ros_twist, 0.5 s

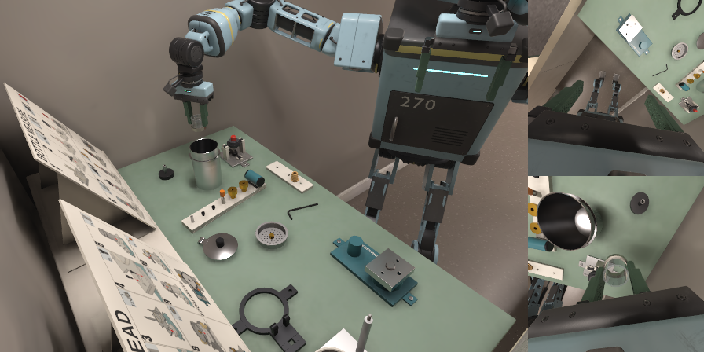R 321 -663 163, 0 0 -100, 3 -100 0, 39. L 432 -16 399, 0 0 -100, 0 -100 0, 110. Camera 1119 -110 666, -73 -31 -61, -37 93 -3

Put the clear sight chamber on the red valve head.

right_twist: {linear: {x: -0.116, y: 0.126, z: -0.064}, angular: {x: 0.02, y: 0.01, z: 0.94}}
right_gripper: {position: 0.030}
left_twist: {linear: {x: 0.000, y: 0.000, z: 0.000}, angular: {x: 0.00, y: 0.00, z: 0.00}}
left_gripper: {position: 0.110}
